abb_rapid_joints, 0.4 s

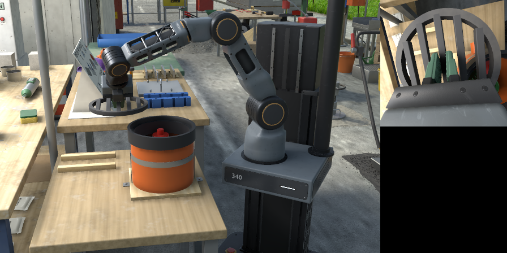R joints 49 24 88 -37 75 -74, 292 -432 258, -46 -35 -81, -61 79 0, 13. Torso joints 384. Base. Camera 1423 443 668, -83 -45 -33, -47 88 0
MoveAbsJ [48.9,23.6,87.8,-36.8,74.9,-74.4], vmax, fine, tool0;
g_MoveTo 12.9;
Set_torso [384.2];
Set_base [0.0,0.0,0.0];

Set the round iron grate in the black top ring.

MoveAbsJ [39.6,10.8,104.6,-35.5,76.8,-64.8], vmax, fine, tool0;
g_MoveTo 0.3;
